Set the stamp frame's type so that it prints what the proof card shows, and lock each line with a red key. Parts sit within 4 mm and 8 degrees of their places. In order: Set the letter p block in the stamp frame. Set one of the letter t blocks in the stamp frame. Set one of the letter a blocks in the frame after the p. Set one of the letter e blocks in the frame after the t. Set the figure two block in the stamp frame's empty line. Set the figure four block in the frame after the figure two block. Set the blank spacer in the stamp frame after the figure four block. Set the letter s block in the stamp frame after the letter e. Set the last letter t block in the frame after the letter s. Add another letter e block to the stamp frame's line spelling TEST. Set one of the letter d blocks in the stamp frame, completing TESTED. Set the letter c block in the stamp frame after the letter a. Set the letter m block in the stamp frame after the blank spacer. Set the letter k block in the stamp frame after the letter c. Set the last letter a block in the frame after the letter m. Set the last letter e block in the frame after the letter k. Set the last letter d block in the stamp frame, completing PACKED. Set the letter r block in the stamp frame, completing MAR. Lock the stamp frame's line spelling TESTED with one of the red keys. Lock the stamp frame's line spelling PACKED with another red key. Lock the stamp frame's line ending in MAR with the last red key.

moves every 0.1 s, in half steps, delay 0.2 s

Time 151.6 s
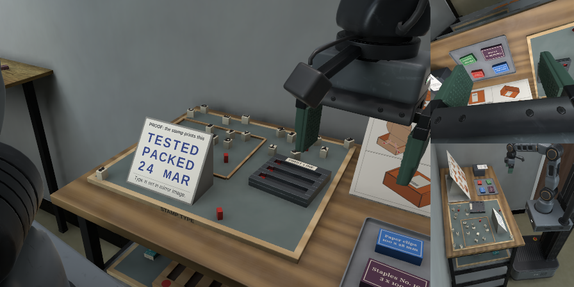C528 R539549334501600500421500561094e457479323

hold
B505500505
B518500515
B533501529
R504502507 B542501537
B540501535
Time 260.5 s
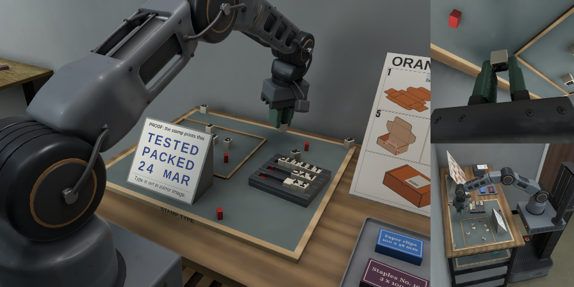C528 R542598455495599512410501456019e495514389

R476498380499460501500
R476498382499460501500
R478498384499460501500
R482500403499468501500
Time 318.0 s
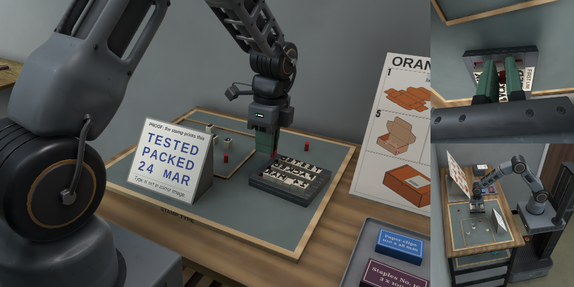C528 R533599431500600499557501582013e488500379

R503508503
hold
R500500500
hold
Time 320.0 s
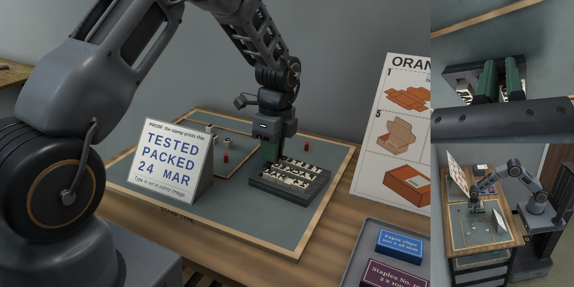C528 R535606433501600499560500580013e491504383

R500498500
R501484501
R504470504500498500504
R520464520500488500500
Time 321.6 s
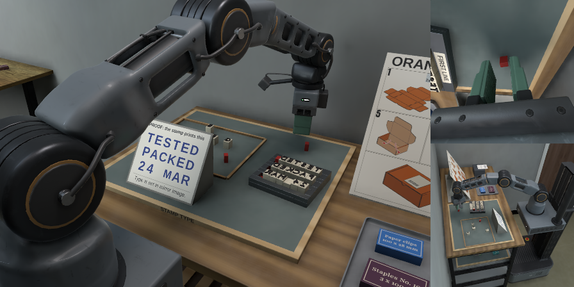C528 R556599454500600500525500597023e501528393

R501542499499500499500
R501534499
R500526500
R500518500
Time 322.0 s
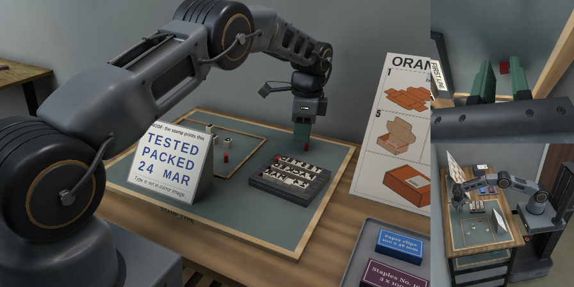C528 R556606454500600500525500597023e502531394

hold
R500502500
R500500500500500500485
hold
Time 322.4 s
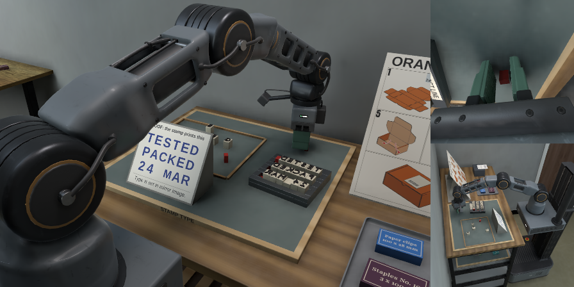C528 R556609454500600500525500597023e502532394

R500502500
hold
hold
hold
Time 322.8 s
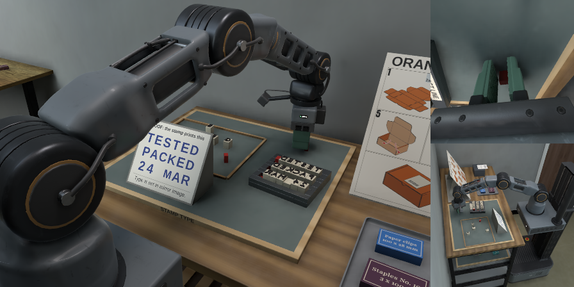C528 R556609454500600500525500597014e502532394

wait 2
R500484500
R497466497
R486452485500504500500
R471448469500512500500
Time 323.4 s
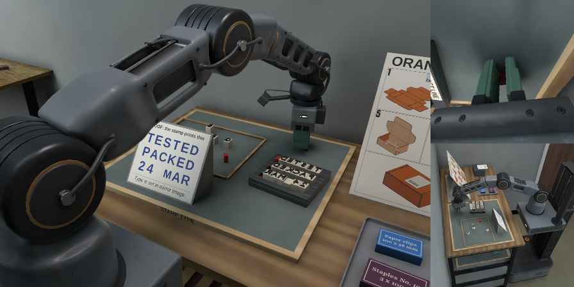C528 R556607454500600500525500597013e502530393

R449462446500522500500
R429482426500530500500
R419492414500534500500
R419496414500534500500
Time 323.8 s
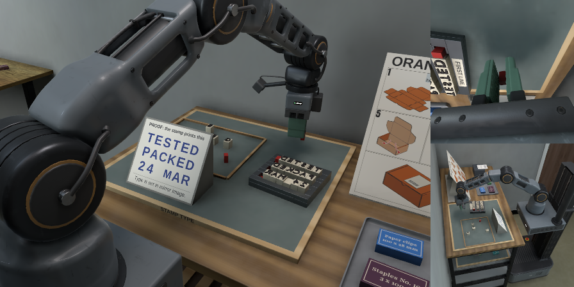C528 R548599445501600500536500593013e495511386

R431500427499528501500
R449504449499520501500
R471510472499512501500
R489512488
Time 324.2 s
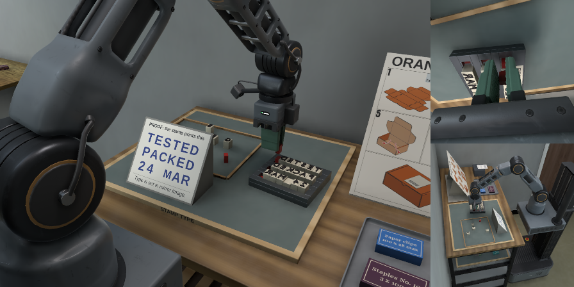C528 R532598429501600500556499583013e487497377

hold
R500504500
hold
hold
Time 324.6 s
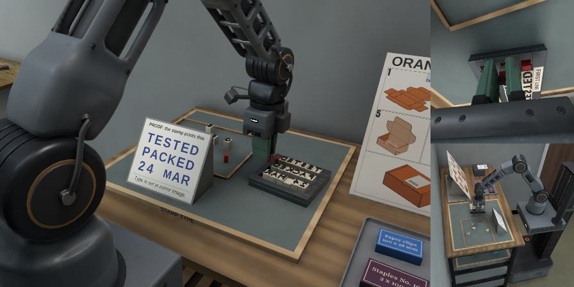C528 R530600426500600500559500581013e486497377

R500500503500502500500
R502502504
R502508504
R500514500
R501516499
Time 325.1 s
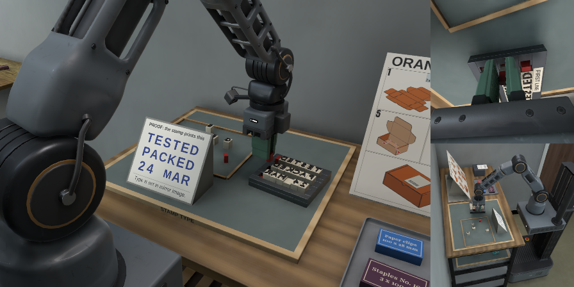C528 R530601427500600500560500580013e487498377

R503516497
R503514500
R501512499
R500512500
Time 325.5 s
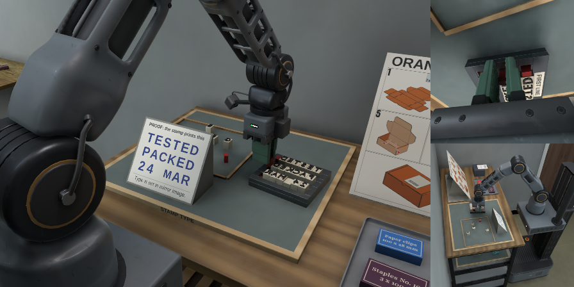C528 R530604426500600500560500580013e488499378

R500514500
hold
R500502500
hold
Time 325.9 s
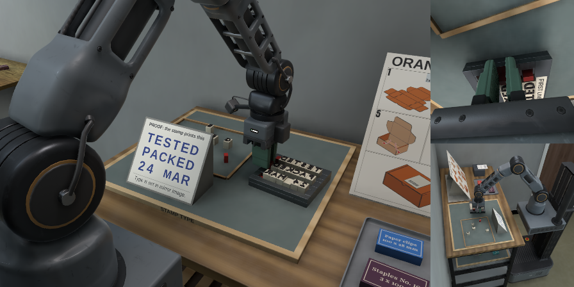C528 R530607426500600500560500580013e489500379

hold
R500500500500500500510
R500500500500500500506
hold
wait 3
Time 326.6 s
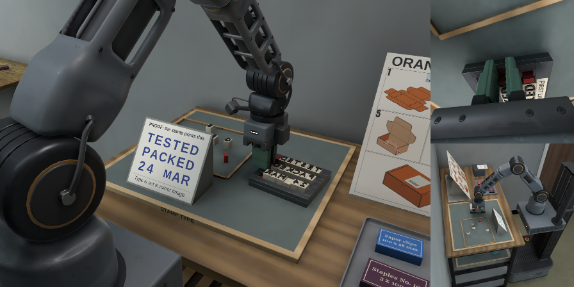C528 R530607426500600500560500580015e489500379

R500490500
R500476500
R486464506500490500504
R466462518500472500500
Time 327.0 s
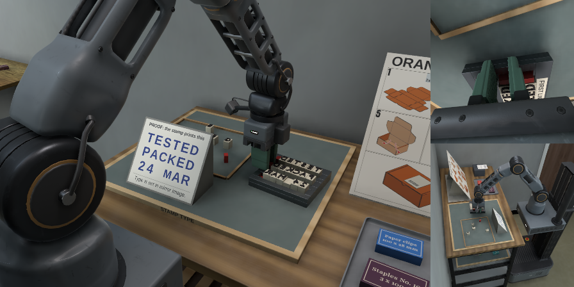C528 R530605426500600500560500580019e488499378

R439470532500450500500
R416484543501430501500
R410496543501426501500
R423498538500436500500
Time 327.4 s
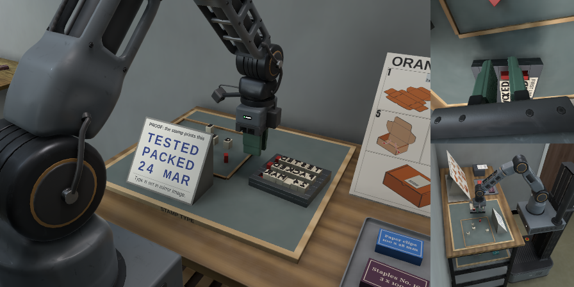C528 R521598431501600500536500593023e481495378

R446504527500456500500
R474508514499478501500
R493508505
R500504500
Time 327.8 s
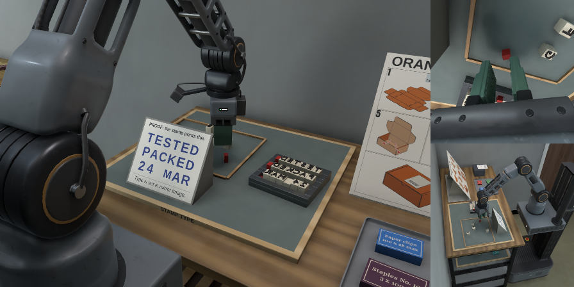C528 R506599439501600500496500600023e476495381

hold
R500500500
hold
R500510500
R500526500
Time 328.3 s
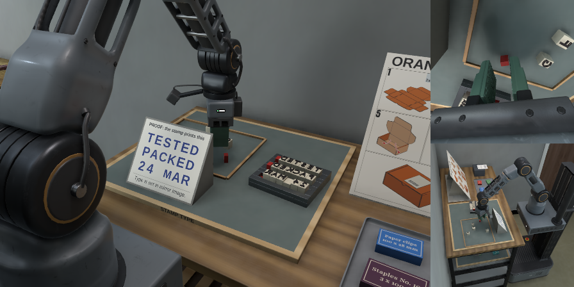C528 R506599439500600500495500600023e476495382

R501536501
R501538501
R500530500
R500522500
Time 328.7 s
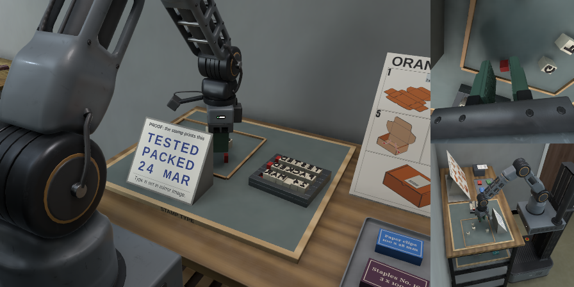C528 R506605439500600500495500600023e477498385

R500512500
R500506500
hold
hold
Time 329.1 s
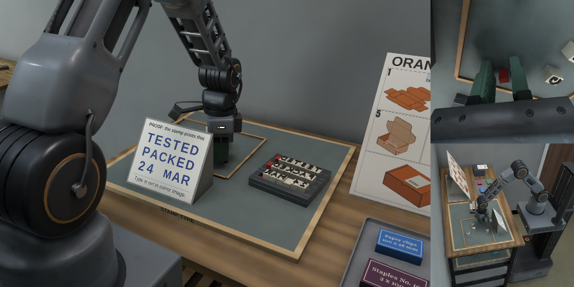C528 R506609439500600500495500600023e478500386

R500500500503500500486
hold
R500500500500500500500
hold
